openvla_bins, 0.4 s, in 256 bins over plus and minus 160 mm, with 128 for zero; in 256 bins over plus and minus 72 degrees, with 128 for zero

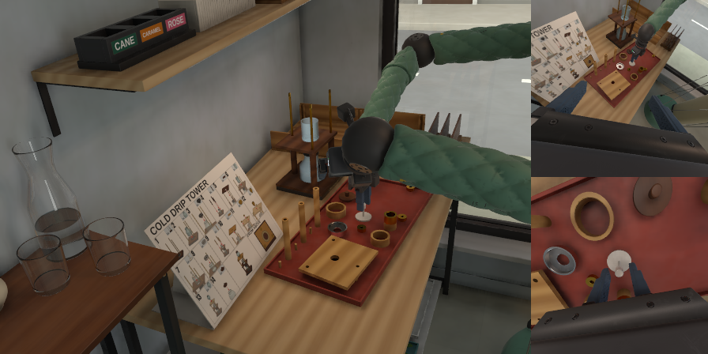R 304 83 1585, 9 87 48, 59 -44 68, 34. L 172 -12 1013, 3 19 98, 100 -9 -2, 110. Camera 927, -9 -87 -49

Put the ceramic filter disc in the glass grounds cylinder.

128 129 128 128 128 128 22 128 128 128 128 128 128 255
